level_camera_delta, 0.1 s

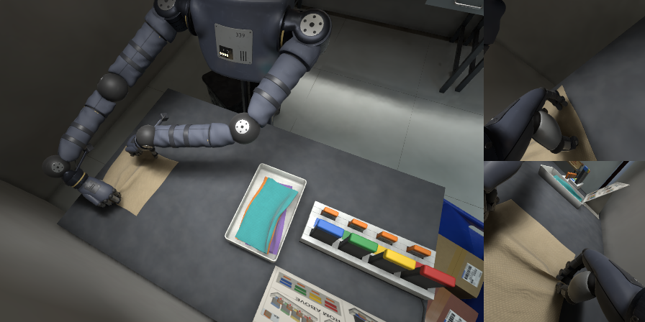R -519 875 336, 1 100 -1, 90 -1 -44, 0, tips 17 35 124, 23 51 126, 6 49 124, -10 43 56, -22 41 51. L -430 863 523, -2 100 0, 90 1 -44, 62, tips 15 -8 124, 24 -85 125, 6 -85 125, -10 -40 66, -21 -39 59. Base. Camera 891, -5 88 48, 100 6 0

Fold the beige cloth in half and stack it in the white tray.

R498502501500500500499t500517494i498490496m500494497r499500499l501499501 L499500500500500500501t500500500i500500500m500501500r500500499l500500500 B500500500
